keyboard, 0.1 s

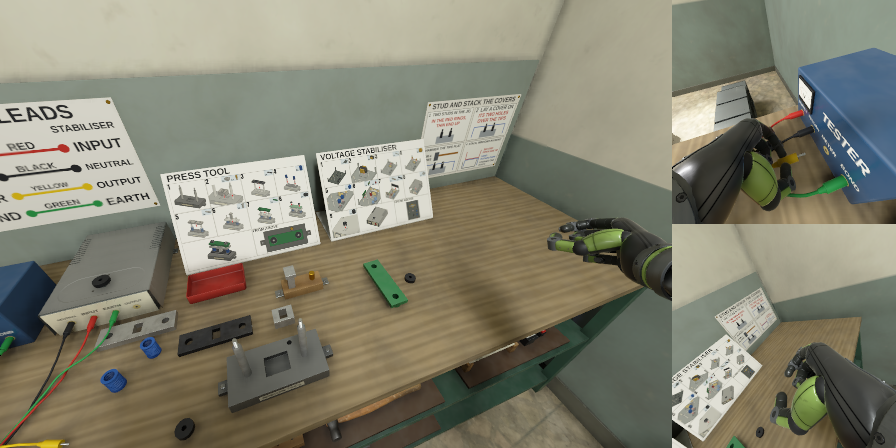R 373 286 360, -50 50 71, 82 1 57, 13, tips 17 27 106, 17 67 108, 7 43 74, -10 41 66, -22 39 60. L -760 566 252, -7 88 47, 94 -10 33, 2, tips 18 -34 106, 19 -56 108, 7 -45 63, -10 -43 56, -22 -41 51. Base. Camera 601, 0 59 81, 100 0 0

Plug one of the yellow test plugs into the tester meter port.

R> x1 L> w1 x1
